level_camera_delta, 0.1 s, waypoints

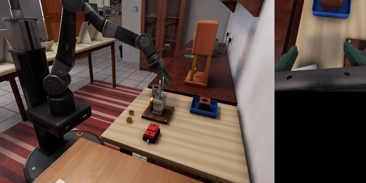R 164 327 801, 59 80 -12, -20 0 -98, 94. Base. Camera 448, 1 45 89, 100 -2 0

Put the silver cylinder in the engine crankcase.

R454501526500493501499 B500500500
